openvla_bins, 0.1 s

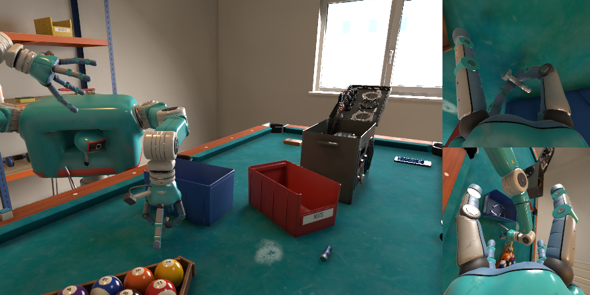R -382 -172 821, 82 34 45, 50 -8 -86, 126, tips 0 -73 123, 72 0 123, 0 72 123, -72 0 123. L -142 201 743, -1 96 27, -100 -2 1, 6, tips 0 9 111, 86 0 117, 0 -10 111, -87 0 116. Camera 433, 0 -96 -27

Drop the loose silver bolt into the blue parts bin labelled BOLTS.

128 128 128 128 128 128 255 128 128 128 128 128 128 128 128 128 128 128 128 128 121 126 128 125 126 0 128 128 128 128 128 128 128 128 128 128 128 128
